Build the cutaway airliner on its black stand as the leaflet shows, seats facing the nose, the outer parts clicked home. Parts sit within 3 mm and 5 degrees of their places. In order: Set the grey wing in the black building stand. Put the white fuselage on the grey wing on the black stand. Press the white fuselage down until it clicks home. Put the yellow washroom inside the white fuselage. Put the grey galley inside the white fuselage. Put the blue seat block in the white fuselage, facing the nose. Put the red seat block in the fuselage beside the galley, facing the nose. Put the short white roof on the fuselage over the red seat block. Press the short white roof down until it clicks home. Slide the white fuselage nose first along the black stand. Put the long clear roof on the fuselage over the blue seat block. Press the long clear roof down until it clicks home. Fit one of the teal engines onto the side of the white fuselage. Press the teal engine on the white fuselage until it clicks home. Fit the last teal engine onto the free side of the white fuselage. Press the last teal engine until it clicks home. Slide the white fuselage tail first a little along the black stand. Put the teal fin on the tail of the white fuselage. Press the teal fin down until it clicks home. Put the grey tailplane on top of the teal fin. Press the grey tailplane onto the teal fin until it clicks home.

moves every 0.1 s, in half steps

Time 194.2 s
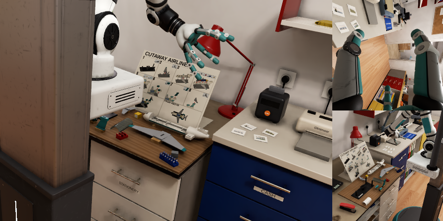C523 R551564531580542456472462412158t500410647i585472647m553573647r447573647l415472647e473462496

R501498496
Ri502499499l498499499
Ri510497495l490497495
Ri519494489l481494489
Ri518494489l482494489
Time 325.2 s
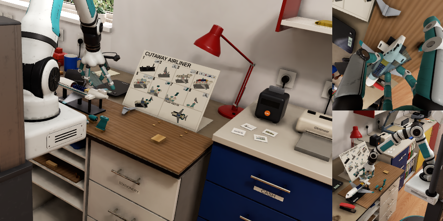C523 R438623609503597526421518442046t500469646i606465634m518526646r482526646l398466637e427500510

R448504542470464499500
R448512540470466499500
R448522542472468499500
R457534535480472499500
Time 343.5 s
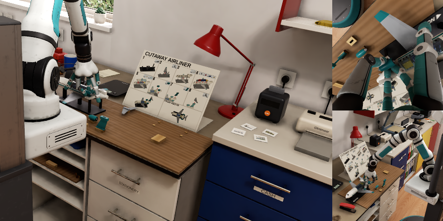C523 R434636600510598514553482583017t500483646i599468641m509514646r491513646l410471645e424504517

Rt500499500m501500500r499500500
Rm501500500
Rm501500500r499500500
Rt500500499m501501500r499501500
Rt500498499m502502499r498502499
Rt500496499m503503499r497503499
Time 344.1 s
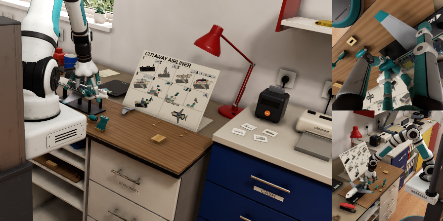C523 R434636600510598514553483583023t500480646i599468641m511516646r489516646l410471645e424504517

Rt500496500m503503500
Rt500498500i504499497l493498497
Ri506498496m501501501l485495492
R500490498i511496491r500501501l484495490
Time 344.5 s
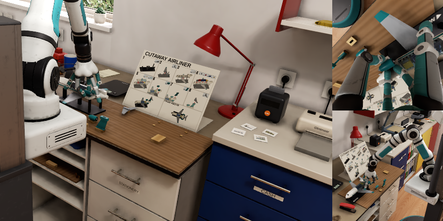C523 R434636600510598514553483583029t500477646i602467639m513519646r487518646l401467640e424504517

R502484498i509497492l485495489
R502480498491500507500i508497493l491497492
R502478498484500511500i505498495
R500486500488500508500l496499497
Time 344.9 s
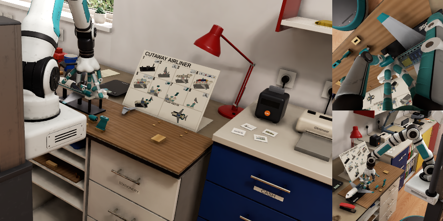C523 R434632600505600507554491584030t500477646i611464631m513519646r487519647l392465633e425504517

R500494498495500503500i502499498
Rl496499496
hold
Rm499499500r501498499
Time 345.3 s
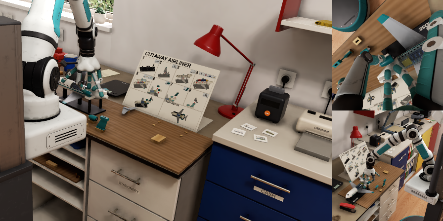C523 R434632600505600506554492584030t500477646i613463629m513519646r487519647l388464630e425505517

R500494498498500502500t500504501m497496500r503495500
R502488498495500503500t500508501m495493500r505492500
R503490496495500503500t500511500m494491500r506491500
R503496496495500503500t500506500m497495500r504495500
